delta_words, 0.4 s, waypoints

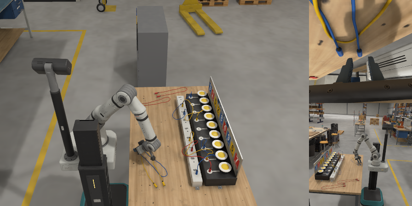R -98 1438 1334, -50 71 50, -71 0 -70, 32. Base. Camera 1480, 1 62 79, 100 -1 0

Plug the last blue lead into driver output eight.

R left 9 down 26 away 13 tipaway 0 B500500500
